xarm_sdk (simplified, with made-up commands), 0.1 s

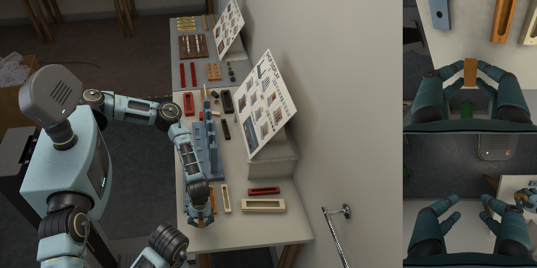R 341 -330 311, 0 0 -100, -1 100 0, 36, tips 19 -26 131, 19 26 131, -19 26 131, -19 -26 131. L 419 -45 61, 0 0 -100, 100 -1 0, 16, tips 19 17 130, 19 -15 130, -19 -16 130, -19 16 131. Base. Camera 408 -621 1180, 4 68 -73, 99 -10 -4
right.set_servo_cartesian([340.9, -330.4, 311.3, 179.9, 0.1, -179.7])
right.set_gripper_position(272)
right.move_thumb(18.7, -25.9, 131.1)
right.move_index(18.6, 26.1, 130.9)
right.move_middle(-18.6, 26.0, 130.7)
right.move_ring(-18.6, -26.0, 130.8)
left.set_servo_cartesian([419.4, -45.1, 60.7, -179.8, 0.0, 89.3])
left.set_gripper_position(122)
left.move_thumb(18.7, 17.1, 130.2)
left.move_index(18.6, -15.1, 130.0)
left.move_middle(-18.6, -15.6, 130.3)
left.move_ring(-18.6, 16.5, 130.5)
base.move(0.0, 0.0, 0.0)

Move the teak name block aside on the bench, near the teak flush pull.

right.set_servo_cartesian([340.8, -330.5, 311.3, 179.8, 0.2, -179.7])
right.set_gripper_position(276)
right.move_thumb(18.7, -26.2, 131.0)
right.move_index(18.6, 26.2, 130.9)
right.move_middle(-18.6, 26.2, 130.7)
right.move_ring(-18.6, -26.6, 131.0)
left.set_servo_cartesian([420.6, -44.7, 35.7, -179.8, 0.1, 89.4])
left.set_gripper_position(10)
left.move_thumb(18.7, 2.7, 124.4)
left.move_index(18.6, 7.5, 119.3)
left.move_middle(-18.6, 8.3, 118.8)
left.move_ring(-18.6, -8.2, 118.6)
base.move(0.1, 0.2, 0.0)
